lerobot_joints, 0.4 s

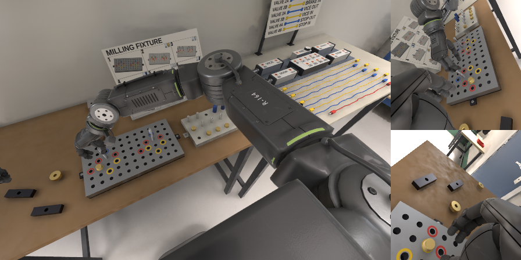R joints 88 9 -105 80 98 -36 -11, 507 131 109, 1 3 -100, 21 98 3, 25, tips 12 21 104, 20 59 105, 4 58 105, -9 35 49, -18 34 44. L joints 105 87 -104 110 118 -64 -49, 429 338 209, 0 0 -100, -42 91 0, 81, tips 13 10 103, 18 -89 104, 3 -90 105, -11 -90 102, -24 -88 86. Torso joints 772. Base. Camera 121 -30 584, 55 -28 -79, -45 -89 0
{"right_j1.pos": 87.6, "right_j2.pos": 9.0, "right_j3.pos": -104.8, "right_j4.pos": 79.9, "right_j5.pos": 97.6, "right_j6.pos": -36.2, "right_j7.pos": -11.4, "right_grip.pos": 31, "right_thumb_x.pos": 12.1, "right_thumb_y.pos": 21.4, "right_thumb_z.pos": 103.9, "right_index_x.pos": 19.9, "right_index_y.pos": 59.2, "right_index_z.pos": 105.4, "right_middle_x.pos": 4.4, "right_middle_y.pos": 58.0, "right_middle_z.pos": 104.8, "right_ring_x.pos": -8.6, "right_ring_y.pos": 34.6, "right_ring_z.pos": 49.0, "right_little_x.pos": -18.3, "right_little_y.pos": 34.3, "right_little_z.pos": 44.2, "left_j1.pos": 104.8, "left_j2.pos": 86.7, "left_j3.pos": -104.3, "left_j4.pos": 109.7, "left_j5.pos": 117.5, "left_j6.pos": -63.5, "left_j7.pos": -48.7, "left_grip.pos": 100, "left_thumb_x.pos": 12.7, "left_thumb_y.pos": 10.3, "left_thumb_z.pos": 103.3, "left_index_x.pos": 17.7, "left_index_y.pos": -89.0, "left_index_z.pos": 104.3, "left_middle_x.pos": 3.3, "left_middle_y.pos": -89.5, "left_middle_z.pos": 105.2, "left_ring_x.pos": -10.5, "left_ring_y.pos": -90.1, "left_ring_z.pos": 102.1, "left_little_x.pos": -23.6, "left_little_y.pos": -87.9, "left_little_z.pos": 85.7, "t1.pos": 771.5, "forward.pos": 0.0, "left.pos": 0.0, "turn_left.pos": 0.0}

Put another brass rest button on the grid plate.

{"right_j1.pos": 90.2, "right_j2.pos": 31.7, "right_j3.pos": -104.7, "right_j4.pos": 94.9, "right_j5.pos": 103.5, "right_j6.pos": -39.1, "right_j7.pos": -22.9, "right_grip.pos": 35, "right_thumb_x.pos": 13.1, "right_thumb_y.pos": 18.5, "right_thumb_z.pos": 104.4, "right_index_x.pos": 19.9, "right_index_y.pos": 60.5, "right_index_z.pos": 105.4, "right_middle_x.pos": 5.2, "right_middle_y.pos": 59.3, "right_middle_z.pos": 104.8, "right_ring_x.pos": -8.5, "right_ring_y.pos": 34.1, "right_ring_z.pos": 53.2, "right_little_x.pos": -17.4, "right_little_y.pos": 32.8, "right_little_z.pos": 49.5, "left_j1.pos": 105.4, "left_j2.pos": 86.7, "left_j3.pos": -104.3, "left_j4.pos": 109.7, "left_j5.pos": 117.6, "left_j6.pos": -63.9, "left_j7.pos": -48.6, "left_grip.pos": 100, "left_thumb_x.pos": 12.6, "left_thumb_y.pos": 10.3, "left_thumb_z.pos": 103.3, "left_index_x.pos": 17.8, "left_index_y.pos": -89.0, "left_index_z.pos": 104.3, "left_middle_x.pos": 3.3, "left_middle_y.pos": -89.5, "left_middle_z.pos": 105.2, "left_ring_x.pos": -10.6, "left_ring_y.pos": -90.1, "left_ring_z.pos": 102.1, "left_little_x.pos": -23.6, "left_little_y.pos": -87.9, "left_little_z.pos": 85.7, "t1.pos": 768.6, "forward.pos": 0.0, "left.pos": -0.2, "turn_left.pos": 0.0}
